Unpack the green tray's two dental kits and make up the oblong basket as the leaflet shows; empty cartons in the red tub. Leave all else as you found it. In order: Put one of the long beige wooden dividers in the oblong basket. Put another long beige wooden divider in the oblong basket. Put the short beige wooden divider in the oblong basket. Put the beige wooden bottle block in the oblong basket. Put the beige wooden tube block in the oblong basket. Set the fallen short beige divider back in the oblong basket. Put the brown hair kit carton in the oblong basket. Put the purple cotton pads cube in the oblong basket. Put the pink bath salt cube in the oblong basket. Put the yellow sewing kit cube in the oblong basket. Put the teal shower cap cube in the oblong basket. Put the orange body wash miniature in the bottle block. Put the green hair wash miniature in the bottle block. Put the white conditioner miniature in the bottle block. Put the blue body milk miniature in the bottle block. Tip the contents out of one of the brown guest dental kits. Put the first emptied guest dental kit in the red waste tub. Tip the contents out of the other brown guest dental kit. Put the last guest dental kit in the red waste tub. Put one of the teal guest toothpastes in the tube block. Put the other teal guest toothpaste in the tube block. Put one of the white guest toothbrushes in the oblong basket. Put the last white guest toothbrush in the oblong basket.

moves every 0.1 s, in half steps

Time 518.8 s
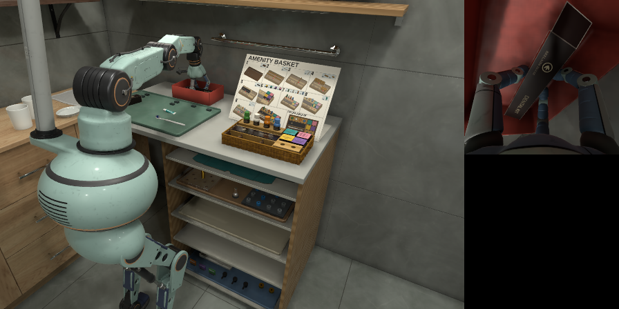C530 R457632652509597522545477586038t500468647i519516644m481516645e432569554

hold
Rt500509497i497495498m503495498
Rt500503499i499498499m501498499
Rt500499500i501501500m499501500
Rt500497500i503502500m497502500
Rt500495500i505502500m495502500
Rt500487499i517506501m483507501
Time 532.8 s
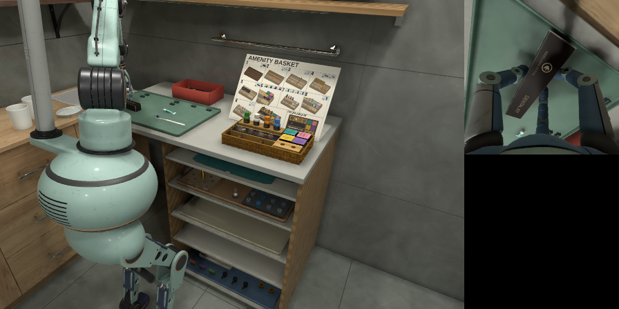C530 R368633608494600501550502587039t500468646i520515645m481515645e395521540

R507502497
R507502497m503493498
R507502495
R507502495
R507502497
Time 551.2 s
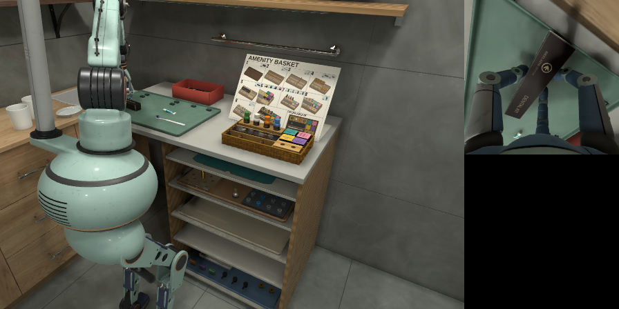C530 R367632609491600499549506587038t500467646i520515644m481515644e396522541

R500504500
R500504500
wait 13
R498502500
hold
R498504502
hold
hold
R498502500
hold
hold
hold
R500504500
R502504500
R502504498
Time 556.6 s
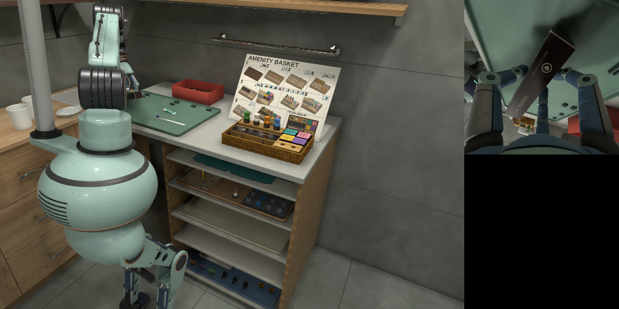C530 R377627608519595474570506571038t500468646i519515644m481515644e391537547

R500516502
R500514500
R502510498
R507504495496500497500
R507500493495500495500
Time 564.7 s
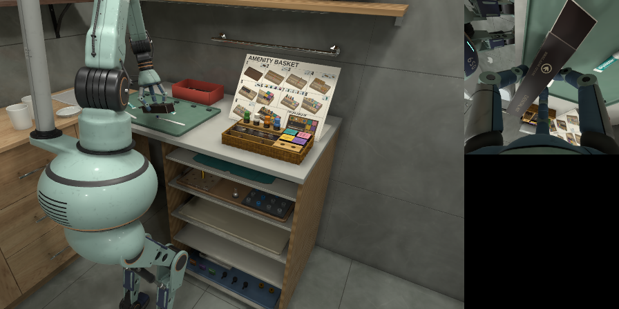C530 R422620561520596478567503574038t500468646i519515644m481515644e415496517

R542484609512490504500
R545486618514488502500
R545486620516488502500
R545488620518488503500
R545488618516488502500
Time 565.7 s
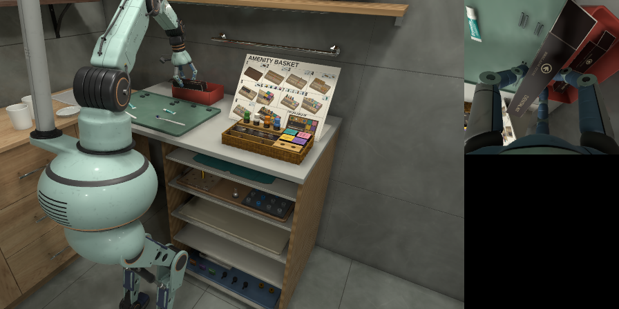C530 R446612625516599507552486585038t500468646i519515644m481515644e425521540

R539496603514490500500
R534502588514492500500
R524504568512494500500
R517502549508494499500
R508502525
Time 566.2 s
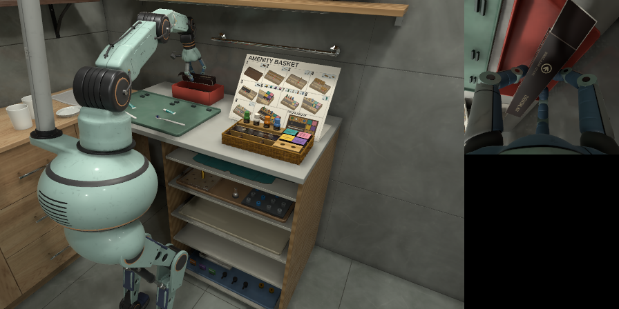C530 R454611646514597517545478586038t500468646i519515644m481515644e429545550

R503502508
R502500502502500500500
hold
hold
hold
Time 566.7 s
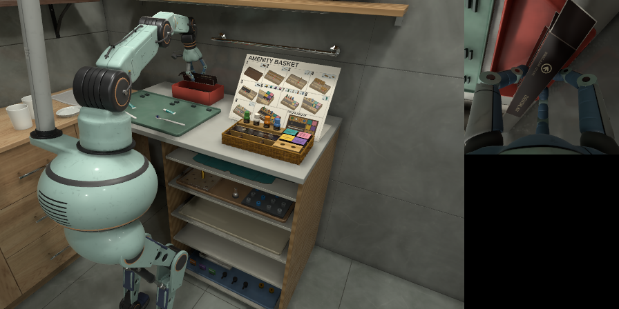C530 R454612648514597519545477586038t500468646i519515644m481515644e429547551

R500518500500502502500i497494498m503493498
R502538502
R502552502
R500552500
R500546500
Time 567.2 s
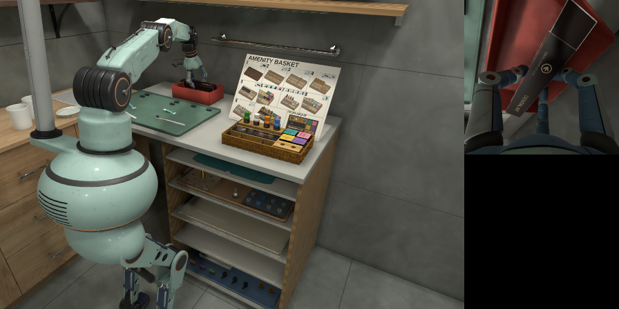C530 R455623648513597518546478586038t500468646i519515644m481515644e430551552

R500534500
R500520500
hold
hold
hold
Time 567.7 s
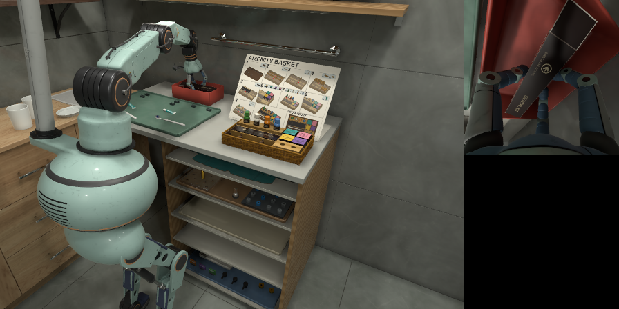C530 R455626648513597518546478586038t500468646i519515644m481515644e430552552

Rt500509498i499496499m501496499
Rt500501499i507500501m493500501
Rt500492500i516505502m484505502
Rt500489500i518507502m482507502
Rt500489501i517507502m484506502
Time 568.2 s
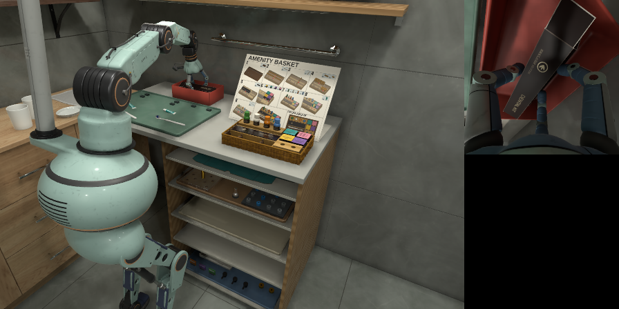C530 R455626648513597518546478586064t500459646i534520646m466520646e430552552

Rt500495500i508503501m492503501
Ri503501500m497501500
Ri499500500
Ri499500500
hold
hold
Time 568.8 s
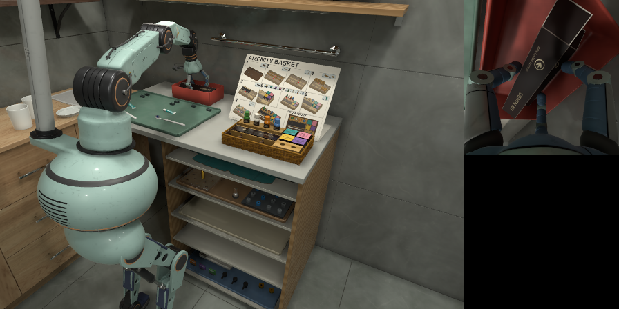C530 R455626648513597518546478586072t500456646i538522647m461522647e430552552

R497500493
R494498489
R493486491
R497476495
R500462498
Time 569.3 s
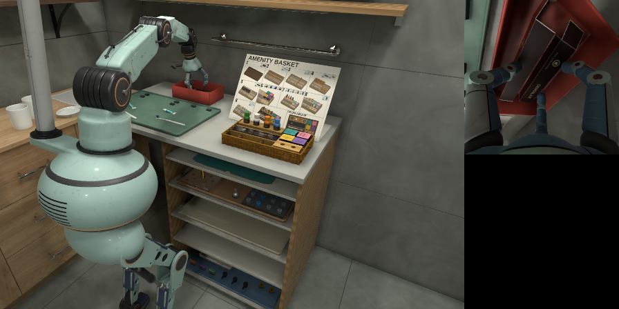C530 R453623646513597518546478586072t500456646i538522647m461522647e430547551

R500452498
R500450500
R500458500
R500476500
hold
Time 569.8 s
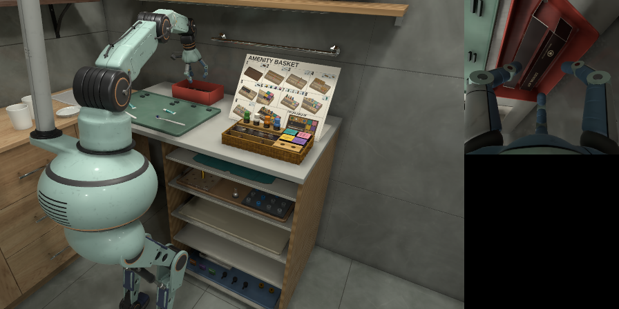C530 R453613646513597518546478586072t500456646i538522647m461522647e429543550

R500500500
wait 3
Rt500495502i505503502m496503502
Rt500482503i515509503m485509503
Rt500471502i524513502m477514502
Rt500470498i525514498m475514498
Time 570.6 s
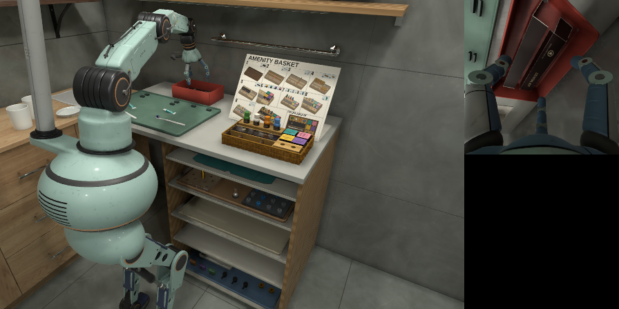C530 R453613646513597518546478586116t500432650i557533650m443533650e429543550

Rt500481497i519511497m481511497
Rt500490497
Rt500496499
hold
hold
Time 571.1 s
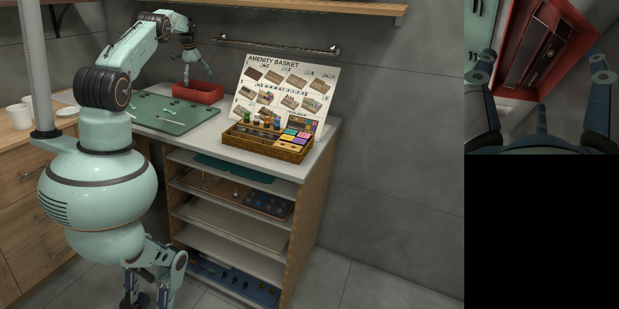C530 R453613646513597518546478586142t500417646i571541647m429541647e429543550

R495502481501514510500t500506501i495497500m505497500
R486504459503530521500t500513500i489494500m511494500
R475504436506544529500t500512500
R468508418505556537500t500509499i491495499m509495499
R463512408501564545500t500506500i491494500m509494500
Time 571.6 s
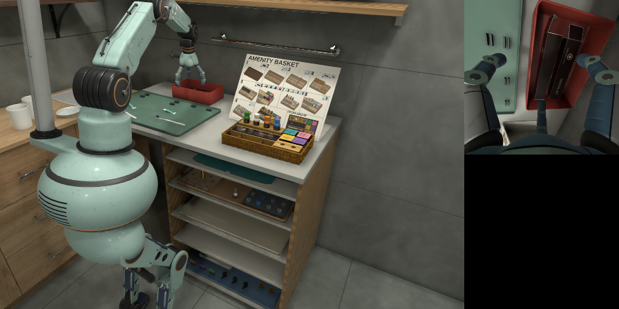C530 R447615631496598520579491561119t500432647i558534647m442534647e431525541

R462518401497570550500t500505500i490494500m510494500
R462522399490570551500t500505500i490494500m510494500
R460526399486568551500t500507500i490494500m510494500
R462530403483564548500t500508500i490494500m510494500
R465532410479558547500t500508500i490494499m510494499
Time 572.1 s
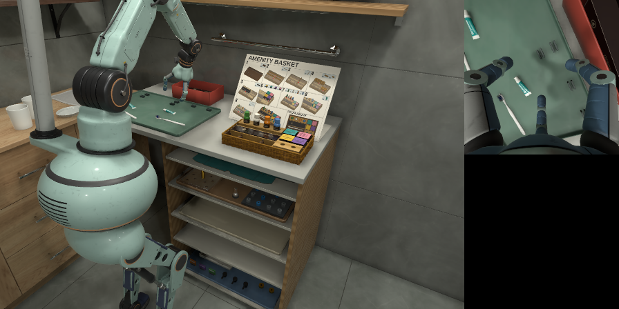C530 R435621604466591523594535501088t500442647i543525647m457525647e435509527

R467530420477550543500t500508500i490494495m510494495
R473524433478544537500t500509500i490494491m510494491
R480520446481534530500t500509500i489494488m511494488
R485514463487522520500t500511495i490495491m510495491
R491508480494510511500t500512491i491495495m509495495
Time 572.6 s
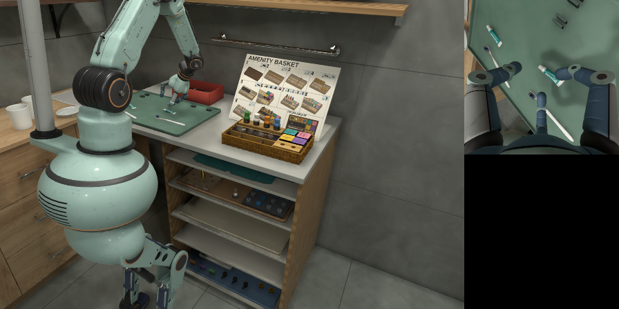C530 R429627589449583524575556465053t500458644i526515634m474515634e439507524

R497502493t500512488i492495498m508495498
R500500498500500500500t500512490
R500500500t500509494
Rt500507498
Rt500505500
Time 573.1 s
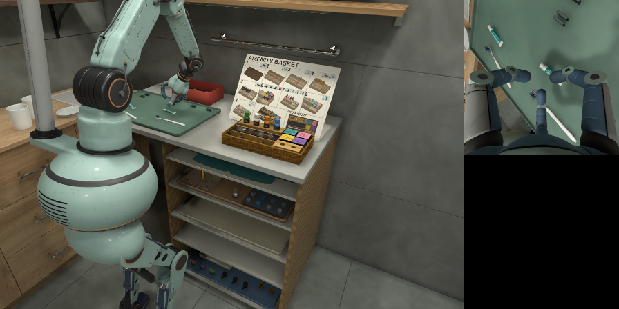C530 R429627588449583524575556465032t500473632i520511633m480511633e439507524

Rt500505500
Rt500497501i497498499m503499499
R500504500t500502500i500501500m500501500
R500522500i501501500m500501500
R500540500m499500500
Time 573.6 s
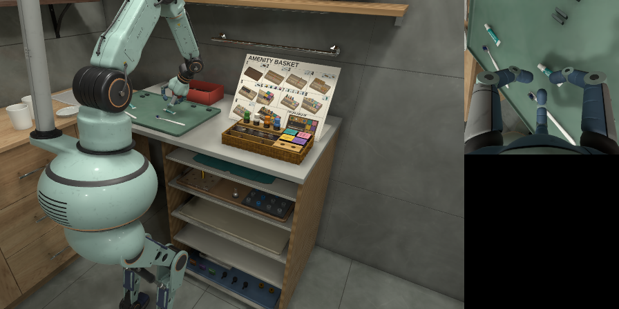C530 R429630588449583524575556465029t500477633i519511632m481511632e440508525

R500544500
R500536500
R500522500
hold
hold
hold
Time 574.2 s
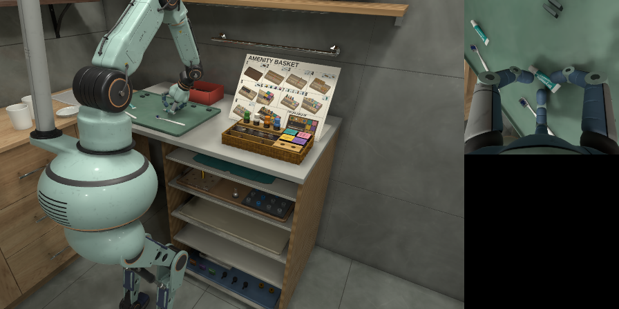C530 R429636589449583524575556465029t500478633i520512633m481511632e441513528

hold
R500502500
R500506500
R500510500
R500512500
R500510500
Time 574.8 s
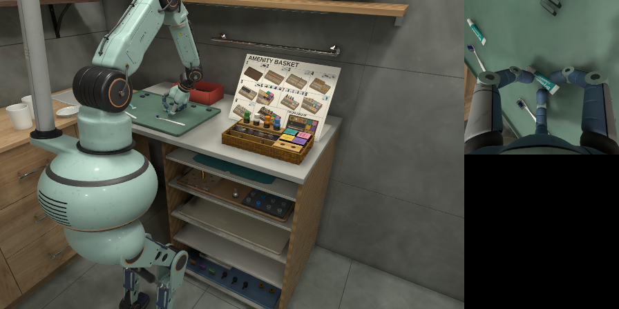C530 R429638589449583524575556465028t500478633i519511632m481510632e442514529

R500498500i500500501
R498498500m500501501
hold
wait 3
Rt500505500i495498500m505498500
hold
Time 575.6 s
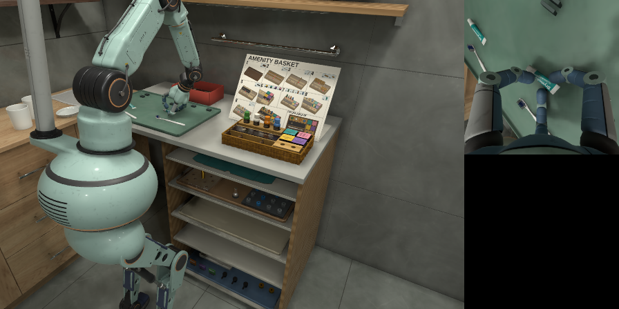C530 R429638589449583524575556465024t500480633i518510633m483510633e442514529

Rt500505500i495498500m505497500
Rt500504500i495497500m505497500
Rt500504500i499500500m501500500
Rt500504500i500500499
Rt500504500
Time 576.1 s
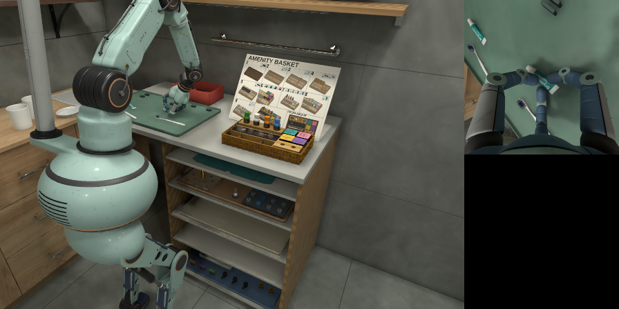C530 R429638589449583524575556465016t500487633i516509633m485509634e442514529

Rt500504500m500500499
Rt500505500
Rt500505500
Rt500505500
Rt500500499i498499499m502499499
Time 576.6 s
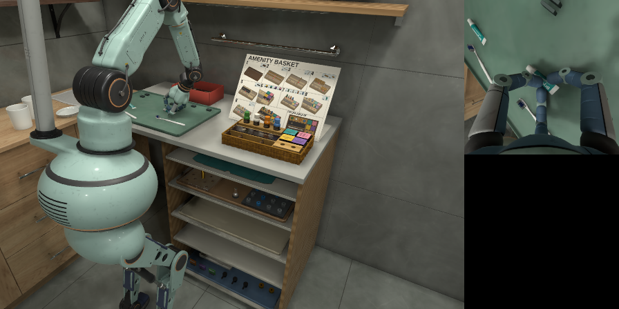C530 R429638589449583524575556465012t500494633i516509633m485508633e442514529

Rt500501498i495498497m505497497
Ri495497497m506497497
Rt500502499i494497497
hold
Rm506499497
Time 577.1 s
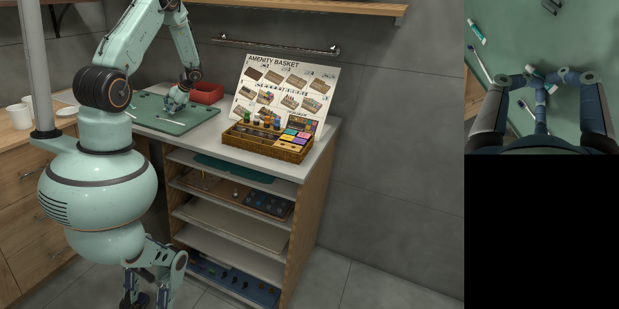C530 R429638589449583524575556465009t500495631i516507632m485506633e442514529

hold
Ri494499497
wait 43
R505484497
R512466490503498496500
R532460472512492490500
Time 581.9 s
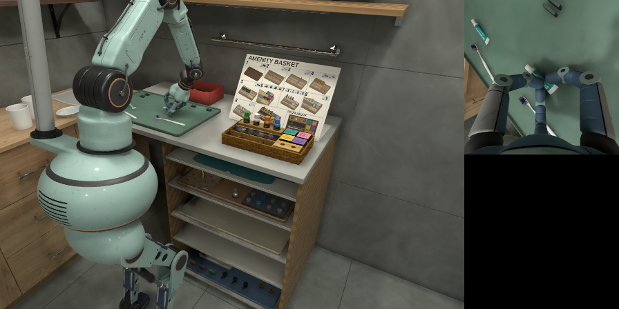C530 R430634588450583524576556466009t500495631i516506632m485506633e441511527

R557462454521486483500
R578470439526482477500
R589478428528480472500
R594482425527478470500
R597484421527478468500
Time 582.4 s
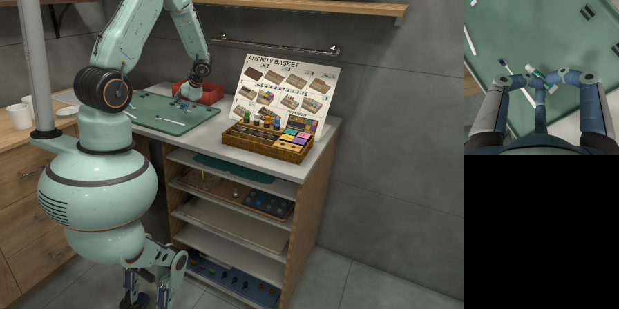C530 R451627571464585537590542492009t500495631i516506632m485506633e445500511

R597484421525478465500
R596484423524478463500
R594484423522478463500
R596484423520478462500
R596484423520478460500
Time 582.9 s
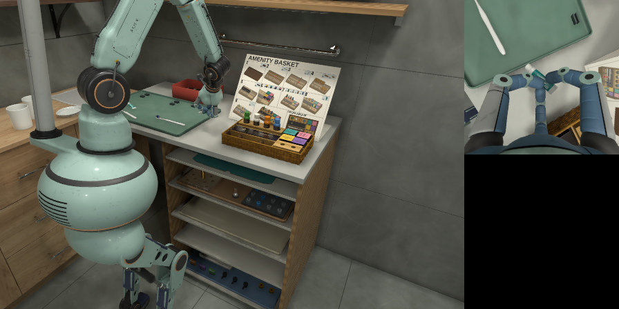C530 R478622550483584552598509518009t500495631i516506632m485506633e450495497

R596484423518478460500
R596484423516480460500
R596486425514480460500
R594490425512482457500
R596492423511482455500
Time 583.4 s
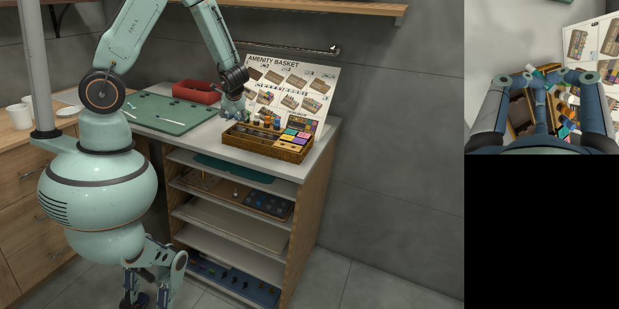C530 R505618529503578563588468535009t500495631i516506632m485506633e459495485

R596494423509482455500
R596496423509484455500
R599498422507484453500
R598498424505486452500
R594498427503488454500
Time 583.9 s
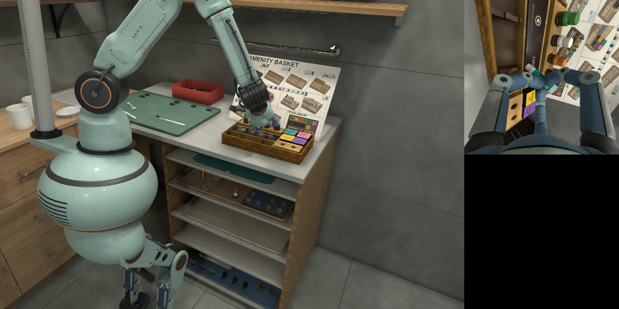C530 R530616510521568570563436543009t500495631i516506632m485506633e471502472

R587498430502488458500
R582502435502490460500
R573504442499492464500
R555504456498496471500
R537502469499496480500
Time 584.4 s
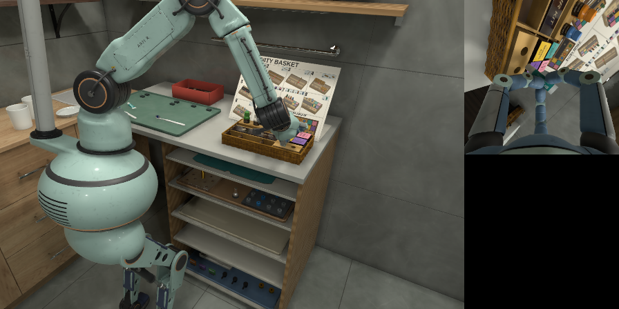C530 R554616492538556574530417548009t500495631i516506632m485506633e481511461

R520502485
R507500497501500496500
R500500502
hold
hold
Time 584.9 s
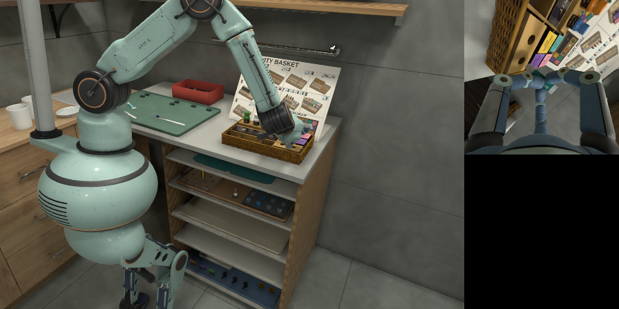C530 R556617490540554574525416548009t500495631i516506632m485506633e483513460

hold
hold
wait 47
R500510500505500497500
R500518502507498495500
R502516502
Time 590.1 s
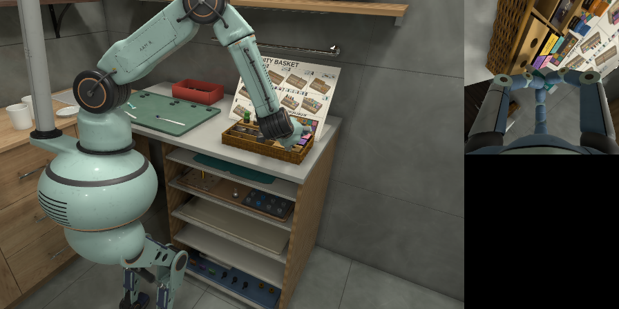C530 R556619490540551576523414545009t500495631i516506632m485506633e484515459

hold
hold
hold
hold
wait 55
R498500500504500499500
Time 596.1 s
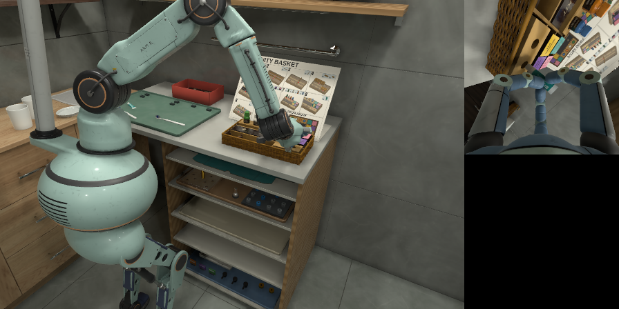C530 R556619490540551576523414545009t500495631i516506632m485506633e485516459

R497504504524500487500
R499510508544500476500
R499510504539500480500
R500508500520500489500
R500504500
